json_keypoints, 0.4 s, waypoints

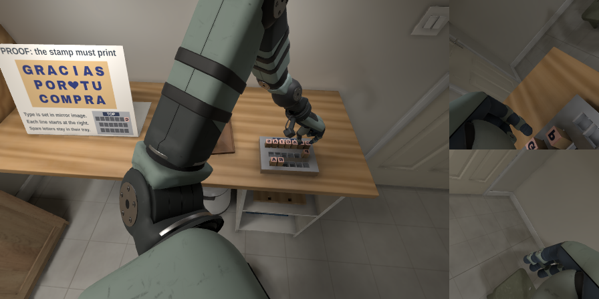R 398 -340 203, 0 0 -100, 94 -35 0, 81, tips 13 -10 103, 18 89 104, 3 90 105, -11 90 102. L 505 250 92, 1 -3 -100, -85 52 -2, 12, tips 13 -22 104, 12 -57 105, 5 -36 62, -8 -34 55. Base. Head 58 54. Camera 92 60 580, 31 49 -81, 85 -53 0
{"right": {"points": [397.6, -340.2, 322.7, 350.7, -322.9, 202.6, 445.0, -358.0, 202.8], "thumb": [12.5, -10.3, 103.3], "index": [17.7, 89.0, 104.3], "middle": [3.3, 89.6, 105.3], "ring": [-10.5, 89.9, 102.2]}, "left": {"points": [504.0, 253.1, 211.5, 491.3, 258.3, 91.2, 518.7, 241.7, 91.9], "thumb": [12.6, -21.8, 104.4], "index": [12.4, -57.0, 104.9], "middle": [5.3, -36.1, 61.8], "ring": [-8.4, -33.8, 55.0]}, "base": [0.0, 0.0, 0.000], "head": [1.013, 0.949]}

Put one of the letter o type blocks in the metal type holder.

{"right": {"points": [397.9, -339.3, 322.9, 351.0, -322.0, 202.8, 445.3, -357.1, 203.0]}, "left": {"points": [488.8, 344.6, 212.9, 475.2, 344.4, 92.6, 506.7, 340.7, 93.3], "thumb": [12.7, -21.9, 104.4], "index": [12.3, -56.7, 104.9], "middle": [5.4, -36.3, 62.3], "ring": [-8.4, -33.8, 54.5]}, "base": [0.1, 0.1, 0.000], "head": [1.011, 0.949]}
